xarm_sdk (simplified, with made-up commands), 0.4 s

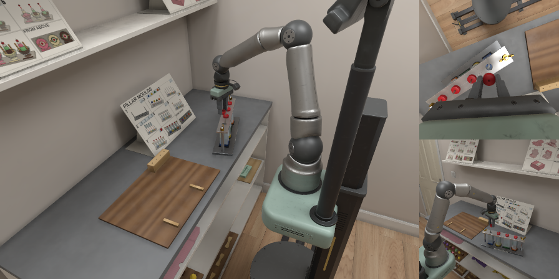R 450 -194 1029, 0 0 -100, 26 97 0, 28. Camera -29 874 1671, 38 -73 -57, -90 -43 -5
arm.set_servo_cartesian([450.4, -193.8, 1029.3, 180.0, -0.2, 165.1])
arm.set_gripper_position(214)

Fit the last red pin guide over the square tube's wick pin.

arm.set_servo_cartesian([437.8, -189.8, 998.4, 179.9, 0.0, 165.1])
arm.set_gripper_position(0)
